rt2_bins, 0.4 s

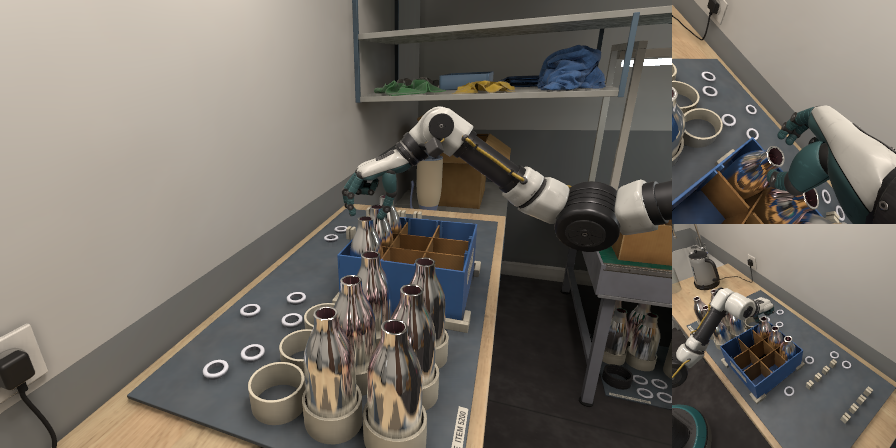R 633 -480 1125, 22 1 -98, 97 5 22, 45, tips 15 17 125, 24 77 125, 6 77 125, -10 41 65, -21 39 60. Base. Camera 607 330 1409, 11 -93 -36, -99 -9 -5

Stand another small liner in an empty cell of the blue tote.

0 125 178 146 127 136 128 135 128 128 128 128 128 128 128 128 128 128 128 128 128 128 128 128 128 128
